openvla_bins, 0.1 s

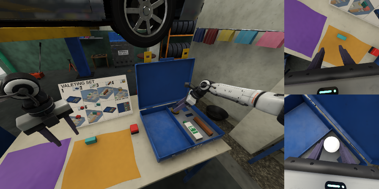R 255 98 705, -40 56 72, 52 -51 69, 57. L -323 184 410, 0 81 59, 65 -45 61, 56. Base. Camera 559, 0 -80 -59

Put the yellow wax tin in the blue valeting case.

128 131 130 128 128 128 94 128 128 128 128 128 128 113 128 128 128
